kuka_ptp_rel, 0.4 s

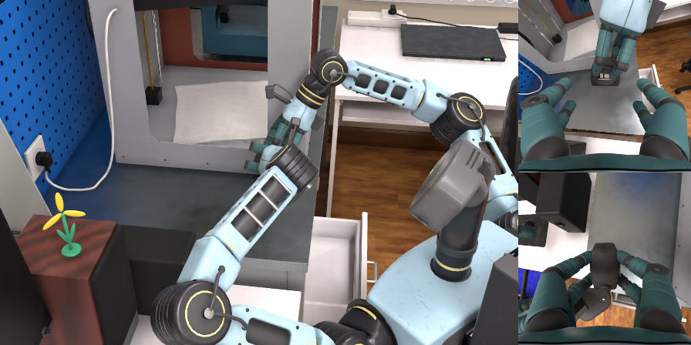R joints 120 21 -88 71 -55 78 -83, 518 25 1005, 15 54 -83, 77 -59 -25, 25, tips 19 -20 130, 19 21 131, -19 21 131, -19 -20 131. L joints 150 55 -104 126 -83 58 -59, 443 78 1043, 73 -42 -54, -63 -73 -28, 87, tips 19 51 131, 19 -52 131, -19 -52 131, -19 52 131. Torso joints 449. Camera -367 716 1773, 65 -48 -59, -60 -80 -1

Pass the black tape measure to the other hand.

R: PTP_REL {A1 -0.09, A2 -0.16, A3 0.10, A4 -0.29, A5 -0.09, A6 0.16, A7 -0.56}
R: GRIP(10.1)
L: PTP_REL {A1 -0.02, A2 0.05, A3 -0.01, A4 0.01, A5 0.00, A6 -0.01, A7 -0.03}
L: GRIP(87.8)
